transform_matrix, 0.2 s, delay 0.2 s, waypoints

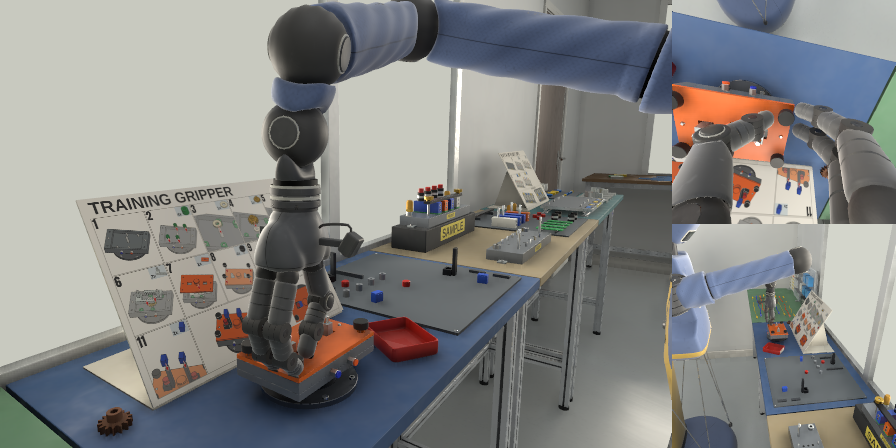R 543 252 82, 0 4 -100, -12 99 4, 26, tips 0 -25 177, 15 23 178, -15 23 178. Base. Camera 185 646 342, 59 -79 -19, -80 -60 -1
matrix: -0.993 -0.116 -0.002 0.543 -0.116 0.992 0.041 0.252 -0.003 0.041 -0.999 0.082; gripper: 0.026; thumb: 0.000 -0.025 0.177; index: 0.015 0.023 0.178; middle: -0.015 0.023 0.178
base: 0.000 0.000 0.000

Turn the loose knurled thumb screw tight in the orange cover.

matrix: -0.622 -0.783 -0.023 0.545 -0.783 0.621 0.027 0.254 -0.007 0.035 -0.999 0.082; index: 0.015 0.024 0.179
base: 0.000 0.000 -0.001
